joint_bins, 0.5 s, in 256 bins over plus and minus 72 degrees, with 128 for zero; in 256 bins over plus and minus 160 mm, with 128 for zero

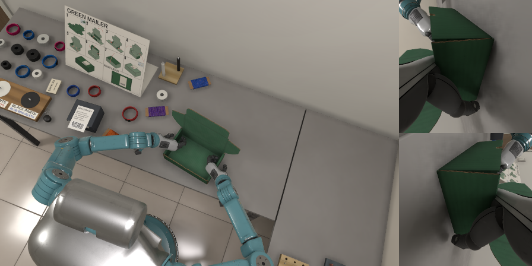R joints 63 47 -83 103 39 -23 -32, 554 -120 24, 72 1 -69, -1 100 0, 34, tips 15 22 125, 21 71 126, 4 71 125. L joints 34 35 -48 110 27 -44 -41, 536 108 25, 72 10 -69, -14 99 -1, 34, tips 15 -22 124, 21 -71 126, 4 -71 125. Torso joints 272. Base. Camera 146 -209 1381, 32 17 -93, 58 -81 5

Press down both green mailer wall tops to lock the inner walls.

156 132 112 136 175 115 118 190 128 113 128 128 143 128 129 144 128 143 132 129 136 158 103 133 191 128 144 128 129 112 128 128 112 128 129 128 128 128
